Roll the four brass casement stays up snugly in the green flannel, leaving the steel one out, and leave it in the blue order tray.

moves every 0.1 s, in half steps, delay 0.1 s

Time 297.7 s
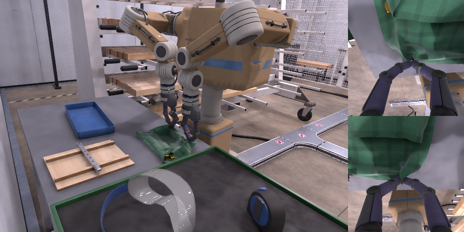C522 R500602484510599507447500585000t500484645i500500643e460502509 L520602451510599507447499585000t500519645i500504643e544500417

R463458479499500502500 L463458479496500502500
R463466479498500503500 L460466480
R460470477498500503500 L460470480498500503500
R460474477498500503500e498476506 L462474478
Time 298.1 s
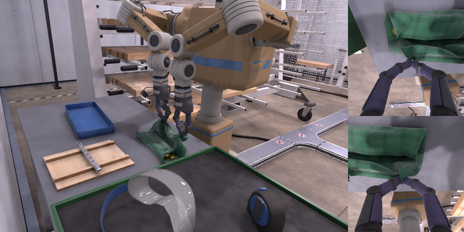C522 R491594479508600505447500585000t500484644i500500643e458495511 L512594446508600505447500585000t500519645i500504643e544494418

R463478477498500503500 L463478477498500503500
R469482481498500503500 L468480480498500503500
R482488490 L482488490498500503500
R494494498 L496494499
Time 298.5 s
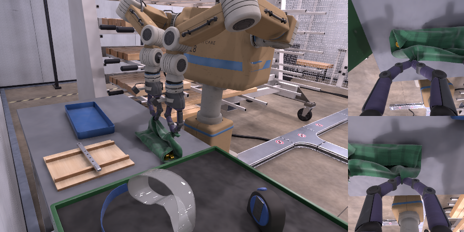C522 R484590474506600504447500585000t500484645i500500643e457491513 L504590441506600504447500585000t500519645i500504643e542491420

hold
hold
hold
hold
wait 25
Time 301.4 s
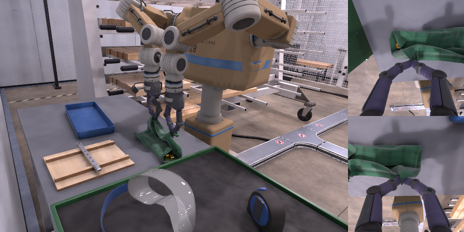C522 R483590474506600504447500585000t500484645i500500643e457491513 L504590441506600503447500585000t500519645i500504643e542491420

hold
hold
hold
hold
hold
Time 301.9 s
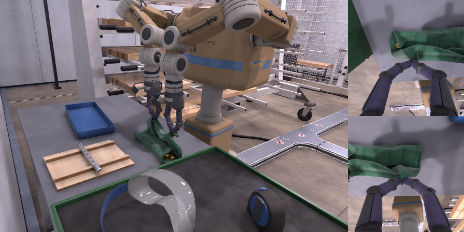C522 R483590474506600504447500585000t500484644i500500643e457491513 L504590441506600503447500585000t500519645i500504643e542491420

hold
hold
hold
hold
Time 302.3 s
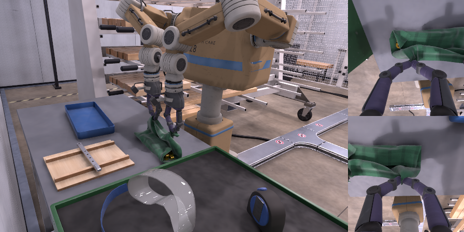C522 R483590474506600504447500585000t500484644i500500643e457491513 L504590441506600503447500585000t500519645i500504643e542491420

hold
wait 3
R494490498501500498500 L494492498501500498500
R487484494502500497500 L486486493502500497500
R481486492503500495500 L481486489503500495500
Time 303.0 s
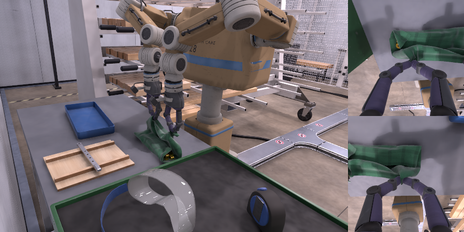C522 R483589474507600504447500585000t500484644i500500643e457490513 L503589441506600504447500585000t500519645i500504643e542490421

R478492490 L479490488
R475502487501500498500 L477500487501500498500
R474512485501500498500 L476512486501500498500
R476518486 L475518487
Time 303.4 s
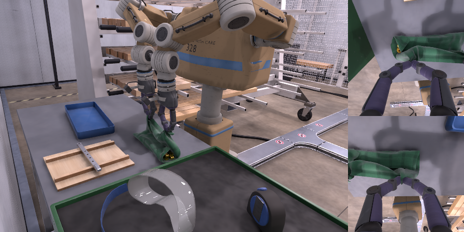C522 R478589471509599506448500585000t500484644i500500643e457491513 L498588438509599506447500585000t500519645i500504643e539491424

R476520489 L476520489
R478522490500500500500 L479522488498500499500
R482522490 L482522490
R486524493 L484524491
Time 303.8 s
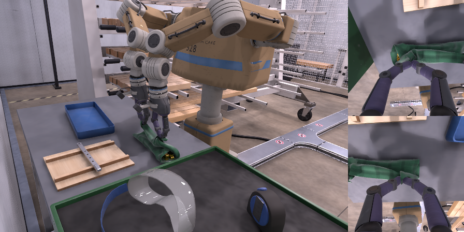C522 R473593468510599507447499585000t500484644i500500643e458495511 L493593435510599507447500585000t500519645i500504643e535496428

R486526493e506536492 L488526492
R487526494e505538493 L490526493e486542517
R489522495t500521490e506534495 L489522495e485544519
R494512498 L497512498
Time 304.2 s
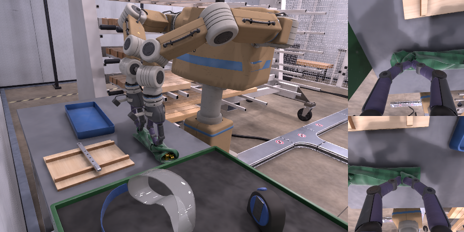C522 R469600465510599507448500585000t500485644i500500643e460502509 L489599432510599506447500585000t500519645i500504643e532503432

L501502503
R502498504
hold
hold
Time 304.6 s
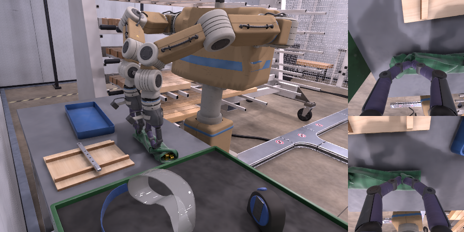C522 R468601465510599507447500585000t500485644i500500643e460504509 L488601432510599506447500585000t500519645i500504643e531506433

hold
L504498501
L506498502
hold
hold
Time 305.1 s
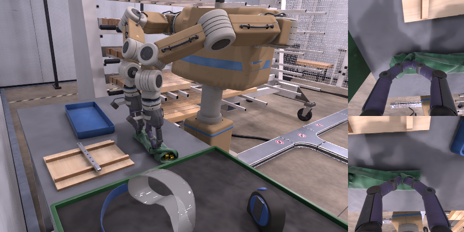C522 R468601465510599507448499585000t500485644i500500643e460504509 L489601432510599506447500585000t500519645i500504643e531506433

hold
hold
hold
hold
hold
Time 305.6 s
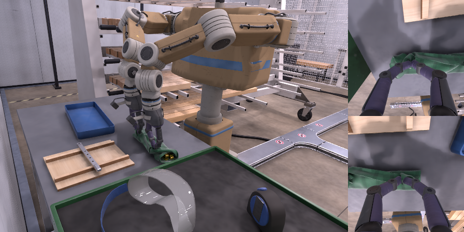C522 R468601465510599507447499585000t500485644i500500643e460504509 L489601432510599506447500585000t500519645i500504643e531506433

hold
hold
hold
hold
hold
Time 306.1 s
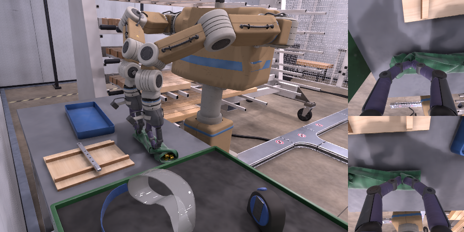C522 R468601465510599507448499585000t500485644i500501643e460504509 L489601432510599506447500585000t500519645i500504643e531506433

hold
hold
hold
hold
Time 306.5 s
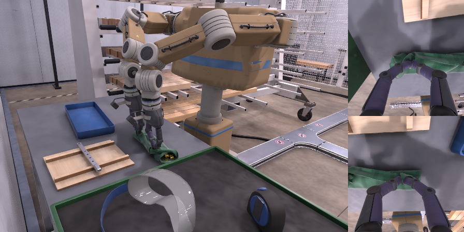C522 R468601465510599507448499585000t500485644i500501643e460504509 L489601432510599506447500585000t500519645i500504643e531506433

Ri500474482
hold
hold
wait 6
Rt500521490
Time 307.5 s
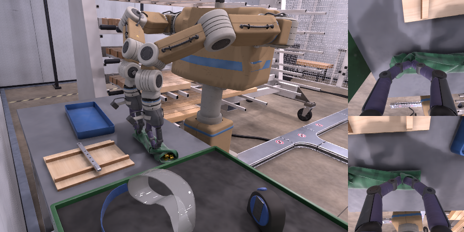C522 R468601465510599507448499585000t500485644i500501643e460504509 L489601432510599506447500585000t500519645i500504643e531506433

hold
hold
hold
hold
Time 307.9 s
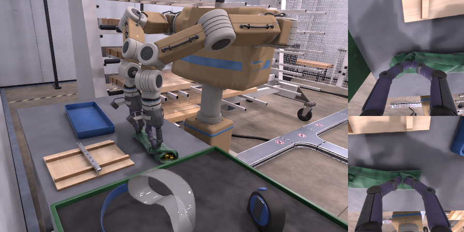C522 R468601465510599507447499585000t500485644i500501643e460504509 L489601432510599506447500585000t500519645i500504643e531506433

hold
hold
hold
hold
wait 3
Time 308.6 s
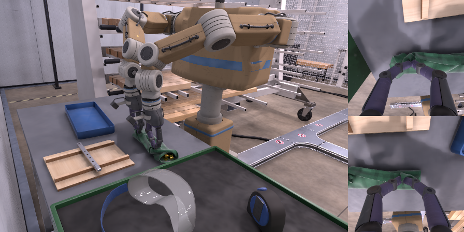C522 R468601465510599507447499585000t500485644i500501643e460504509 L489601432510599506447500585000t500519645i500504643e531506433

hold
hold
hold
hold
hold
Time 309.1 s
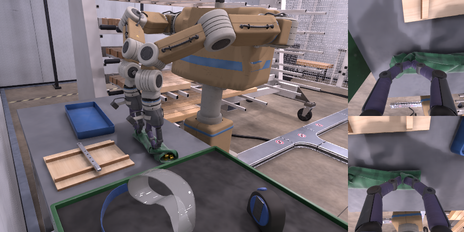C522 R468601465510599507447499585000t500485644i500501643e460504509 L489601432510599506447500585000t500519645i500504643e531506433

hold
hold
hold
hold
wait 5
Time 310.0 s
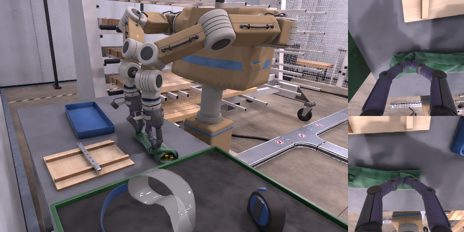C522 R468601465510599507447499585000t500485644i500501643e460504509 L489601432510599506447500585000t500519645i500504643e531506433

hold
hold
hold
hold
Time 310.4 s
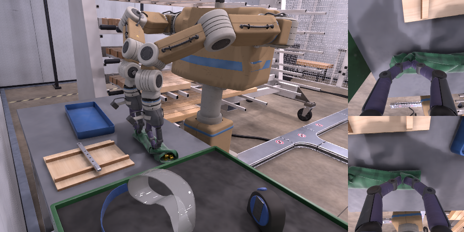C522 R468601465510599507447499585000t500485644i500501643e460504509 L489601432510599506447500585000t500519645i500504643e531506433

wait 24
R501506503 L500504500
R499514502499500502500 L497514498499500502500
R498518499 L498518499
R498518499497500501500 L498516499499500502500
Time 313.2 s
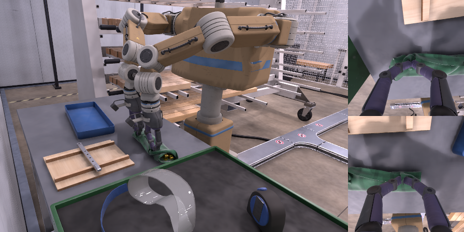C522 R468604464509599506447499585000t500485644i500501643e461506509 L488604431510599506447500585000t500519645i500504643e530508434

R501516503 L500516500
R499514504499500502500e503526499 L503516502
R501516503 L505514503499500502500e498524506
R505516503 L505514503e500526507
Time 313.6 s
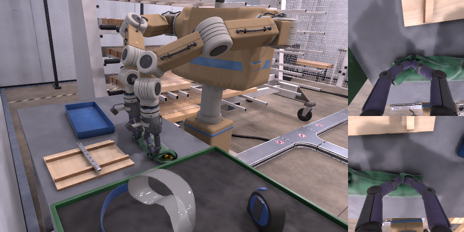C522 R467608464509599506447500585000t500485644i500501643e461509509 L487608431509599505447500585000t500519645i500504643e530511435

L504508501
R502500504
L503496502
hold
hold
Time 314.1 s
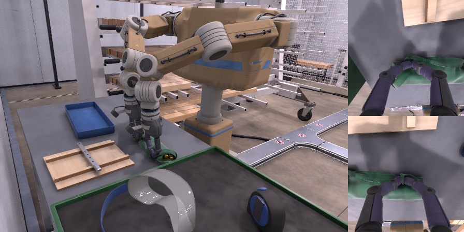C522 R468610464509599506447500585000t500485644i500501643e461511509 L487610431509599505447500585000t500519645i500504643e530513436

hold
hold
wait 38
Rt500516493i500482488 Lt500482493i500517488
Rt500505498i500500498 Lt500492498i500496499
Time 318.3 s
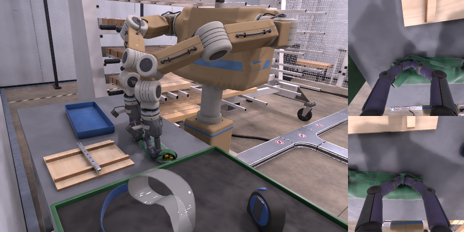C522 R468610464509599506447500585000t500485644i500501643e461511509 L487610431509599505447500585000t500518645i500504643e530513436

Rt500497502i500516503 Lt500500501i500480503
Rt500494502i500518503 Lt500502501i500477503
Rt500493502i500518503 Lt500504502i500477504
Rt500494501i500509501 Li500482502
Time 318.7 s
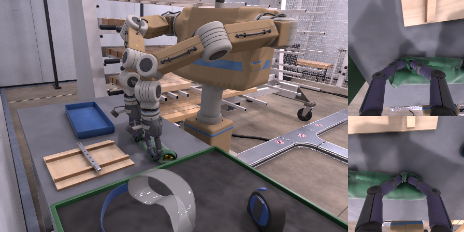C522 R468610464509599506447500585019t500481646i500517646e461511509 L487610431509599505447500585018t500519646i500484646e530513436

Ri500503501 Lt500501500i500488501
R501498503i500502500 Lt500501500i500491501
R494496498498500503500t500501500i500501501 L497496498498500503500
R486494493495500507500t500499500i500504501 L488494492497500508500t500498500i500494500
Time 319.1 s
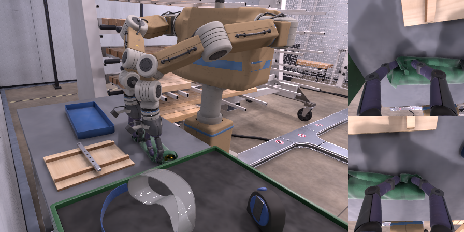C522 R467610464509599505447500585025t500478646i500520646e461511509 L487610431509600505447500585030t500520646i500473647e530513436

R481486489493500510500 L485486490495500511500t500499500i500499500
R481476489495500511500t500496500i500504500 L485476490493500510500t500503500i500502500
R486460495496500509500 L492460494494500508500t500506500i500505500
R496446499495502507500t500497500i500503500 L499446502498498506500t500508500i500502500
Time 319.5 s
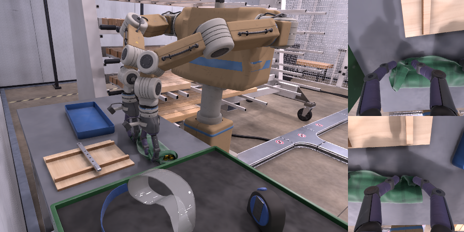C522 R462605461501600501447500585032t500475646i500524647e460507509 L483605428501600501447500585033t500522646i500473647e532509432

R507448505496514502500t500497500i500504500 L508448506502486504500
R513458506498528499500t500496500 L513456509507472505500t500505500i500497500
R517472507499542497500t500496500i500504500 L516470511512458504500
R520480506499552497500t500497500i500503500 L519480511517448504500t500504500i500496500
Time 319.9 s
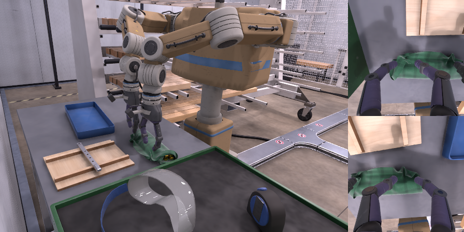C522 R464597462500600499461501592039t500472646i500527647e457502511 L484596429497600503435496576039t500528646i500472647e535504427

R522488508499556497500t500497500i500504500 L518490512519446504500
R522492508499556497500t500497500i500504500 L518494512519444504500t500504500i500496500
R520496506498556496500t500497500 L518496512519444501500
R520498506498556496500t500497500i500503500 L517498514521444498500t500503500i500496500
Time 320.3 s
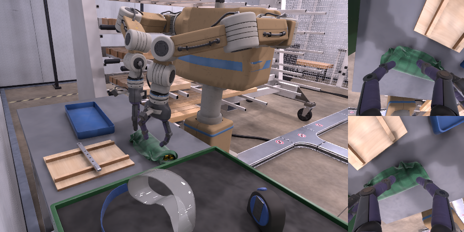C522 R468595463502600497502503600047t500468646i500531647e455503512 L487595432490598514410485541047t500532646i500468647e543506417

R520498506499556497500t500497500i500503500 L517498514522446496500
R520498506499556497500t500496500i500504500e503500499 L517498514522446496500t500503500i500497500
R520498506499556494500e499496502 L515498513522446496500
R520496506499556494500t500497500i500504500 L515498513525446495500t500504500i500497500
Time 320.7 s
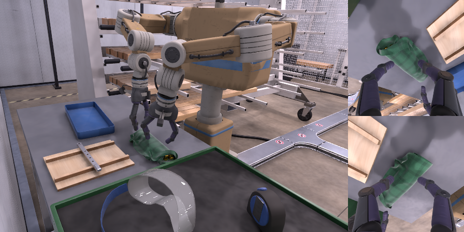C522 R473595463503600495549503587055t500464646i500535647e454504513 L491595435483595526401485493054t500536646i500465647e554512409

R519498508499556494500e496504502 L515498513527448492500
R519498508499556494500t500497500i500503500e497500501 L515500513526450491500t500503500i500497500
R515496506501548496500 L514500512521458490500
R513496506501538496500 L510498510518466491500
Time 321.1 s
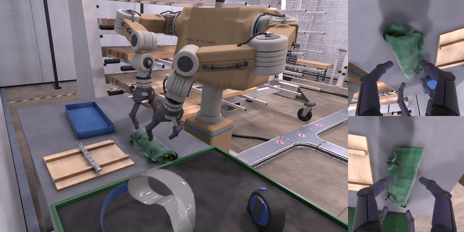C522 R476595464504600493577501564060t500461646i500538647e453505514 L493595437478591535409494459060t500539646i500463647e560517406

R508500506499522497500 L505498506511480495500
hold
hold
L502496504500500500500
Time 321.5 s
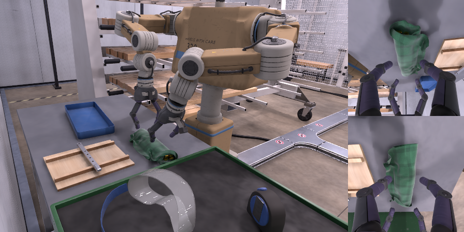C522 R478595464505600493585500553062t500460646i500539647e453506514 L494595438476589538415500447061t500539646i500462647e563519405

hold
R501498503t500501500i500499500 L501500503t500499500
R503514499 L496516509502500501500
R505534496 L493534517i500501500
R506544495t500504499i500494499 L493544517502500501500
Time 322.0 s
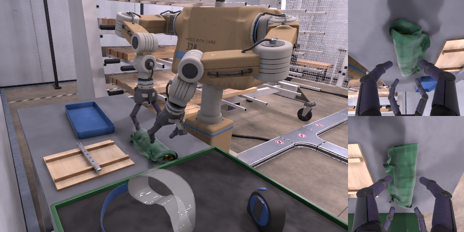C522 R478597464504600493585500553061t500461646i500538647e453507514 L493598439476589539415500447060t500539646i500462647e563520406

R505544496t500501500i500499500 L494542515
R504538501 L498538511
R502532504t500501500i500499500 L500532507t500496500i500503500
R502520504t500505499i500493499 L502520504t500496499i500506499
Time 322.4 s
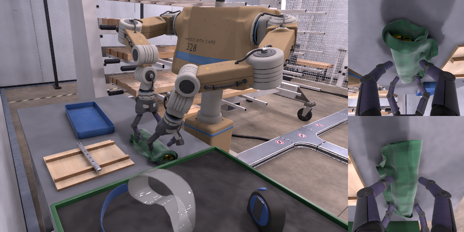C522 R479608463505600493585500553057t500462646i500536647e456515512 L492608441476588540415500447058t500538646i500463647e560527409

R502510504t500504500i500496500 L505510503t500497500i500504500
R502504504i500496500 L505504503t500497499i500504499
R504500505t500506499i500491498 Lt500493499i500509498
Rt500511498i500485497 L502498504t500489498i500515497
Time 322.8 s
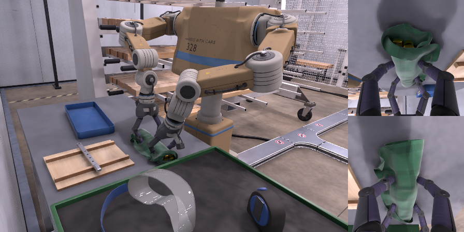C522 R479610463505600493585500553046t500467646i500530646e457516512 L493610441475588540415500447047t500533645i500469646e561528409

R502498504t500511498i500485497 Lt500489498i500514497
Rt500508499i500489498 L502498504t500491499i500512498
Rt500508499i500490498 Lt500492499
Rt500509498i500488497 Lt500491499i500512498
Rt500510498 Lt500491498
Ri500487497 Lt500491498i500513497
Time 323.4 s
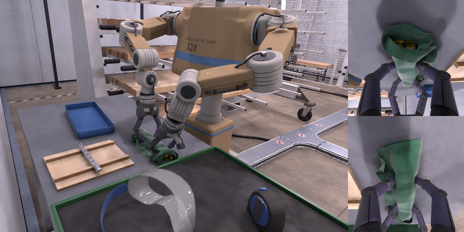C522 R480610463505600493585500553035t500473646i500525646e457516512 L493610442475588540415500447035t500526646i500475646e561528409

Lt500490498i500514497
hold
hold
Lt500490497
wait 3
Li500515496
hold
hold
L502500504
Rt500515496i500479494 Lt500485495i500522493
Rt500518495i500476492 Lt500482494i500525491
Rt500518494i500475491
R501494503 L501496503i500525491
R501488503t500518494 L501490503
R501486503 L501486503
R502484504 L502484504
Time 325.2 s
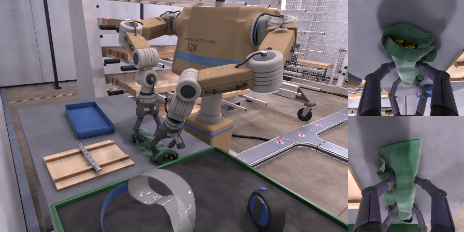C522 R480609463505600493585500553035t500473646i500525646e456515512 L493609442475588540415500447034t500526646i500475646e561528409

R502484504 L502484504
R501484503 L501484503
R499488504 L501488503
hold
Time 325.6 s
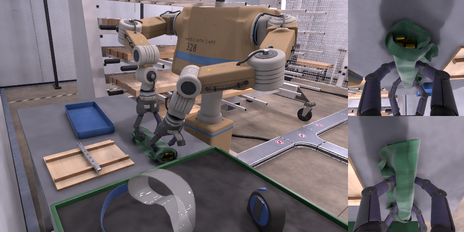C522 R480606463504600493585500553035t500473646i500525646e456514512 L493607442475588540415500447034t500526646i500475646e562527408

R501496503
L501496503
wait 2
L499494504
hold
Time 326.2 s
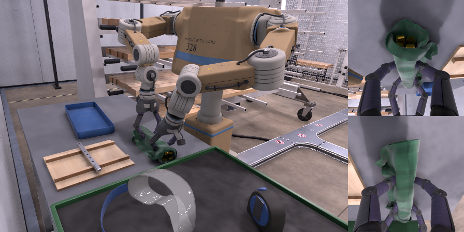C522 R480606463504600493585500553035t500473646i500525646e456514512 L493606442475588540415500447034t500526646i500475646e562527408

L499496504
L499496504
hold
hold
R501490503 L499490504
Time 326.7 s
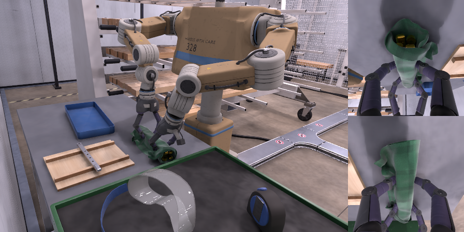C522 R479606463504600493585500553035t500473646i500524646e456513512 L493606442475588540415500447034t500526646i500475646e561526408

R501484503 L499484504
R502482501 L501482503
R503482502 L501482503
R503482502 L499482504
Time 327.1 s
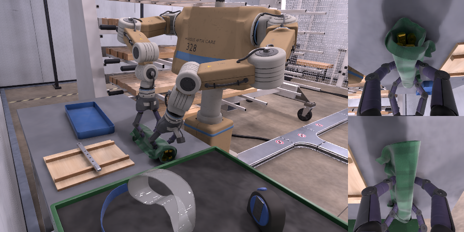C522 R479604463504600493585500553035t500473646i500525646e455512512 L493604442475588540415500447034t500526646i500475646e562525408

R502484504 L501482506
hold
L501492503
R502494501
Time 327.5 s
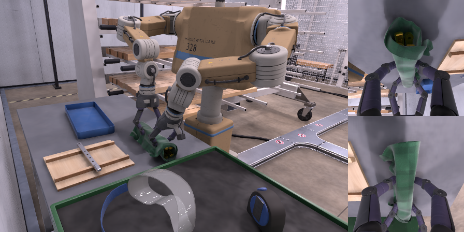C522 R479601463504600493585500553035t500473646i500524646e455511513 L493602442475588540415500447034t500526646i500475646e562524407

hold
hold
hold
hold
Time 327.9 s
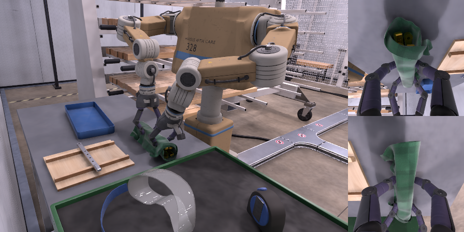C522 R480601463504600493585500553035t500473646i500524646e455511513 L493602442475588540415500447034t500526646i500475646e562524407

hold
hold
hold
hold
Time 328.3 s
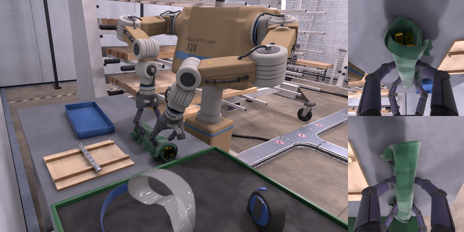C522 R480601463504600493585500553035t500473646i500524646e455511513 L493602442475588540415500447034t500526646i500475646e562524407

hold
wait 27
R501478503 L499478504
R501460503 L499460504
R501450503e497462501 L499448504
